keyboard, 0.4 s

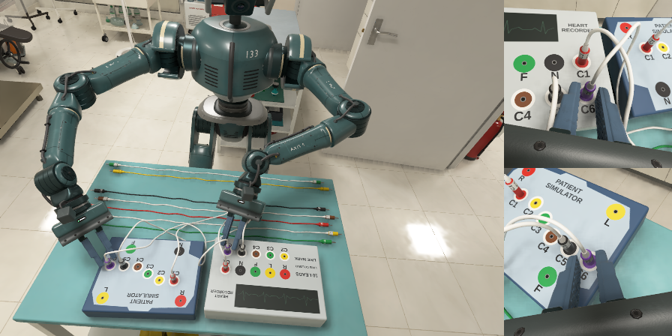R -290 639 311, 49 72 -50, -72 1 -69, 19. L -2 623 355, -25 66 -71, -94 0 33, 19. Base. Camera 708, 6 71 70, 100 -9 0

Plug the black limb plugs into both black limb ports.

R> a25 r44 w31 i3 q2 j6 L> d25 r47 w42 i4 e4 l6
